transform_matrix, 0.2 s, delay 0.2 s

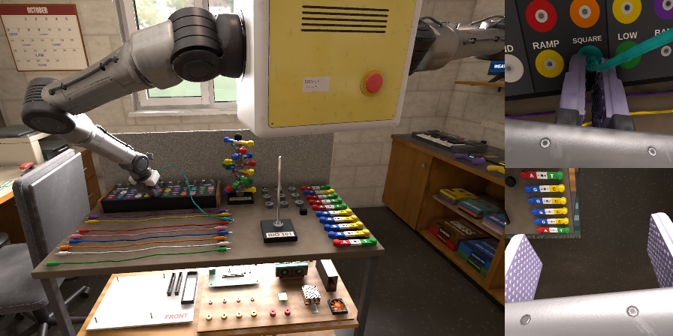R 367 -419 471, 0 0 -100, 0 -100 0, 94. L 484 420 82, 45 -20 -87, -42 -91 0, 10. Camera -514 268 528, 91 -23 -36, -25 -97 -1
right matrix: 1.000 0.001 0.001 0.367 0.001 -1.000 0.000 -0.419 0.001 0.000 -1.000 0.471; gripper: 0.094
left matrix: 0.790 -0.421 0.446 0.484 -0.369 -0.907 -0.203 0.420 0.490 -0.004 -0.872 0.082; gripper: 0.010

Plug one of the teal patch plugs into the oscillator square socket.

right matrix: 1.000 0.002 0.000 0.366 0.002 -1.000 -0.001 -0.420 0.000 0.001 -1.000 0.471
left matrix: 0.802 -0.420 0.424 0.479 -0.372 -0.908 -0.194 0.419 0.466 -0.003 -0.885 0.067; gripper: 0.000
